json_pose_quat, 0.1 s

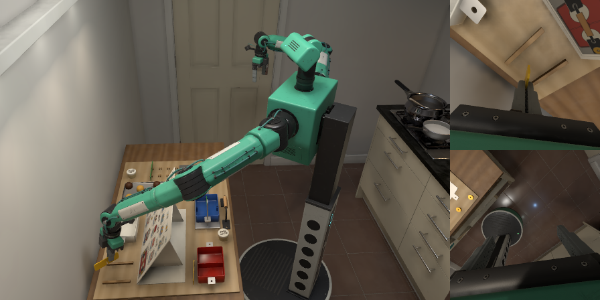R 432 -400 454, 0 0 -100, 0 -100 0, 110. L 510 777 100, 7 20 -98, -94 34 0, 2. Base. Camera -337 1407 1308, 39 -72 -57, -87 -49 2
{"right": {"position": [0.432, -0.400, 0.454], "rotation": [0.001, 1.000, 0.000, -0.001], "gripper": 0.110}, "left": {"position": [0.510, 0.777, 0.100], "rotation": [0.087, -0.572, 0.814, 0.060], "gripper": 0.002}, "base": [0.000, 0.000, 0.000]}

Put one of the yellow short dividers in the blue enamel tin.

{"right": {"rotation": [0.000, 1.000, 0.000, -0.001]}, "left": {"position": [0.511, 0.770, 0.109], "rotation": [0.088, -0.572, 0.813, 0.060], "gripper": 0.000}}
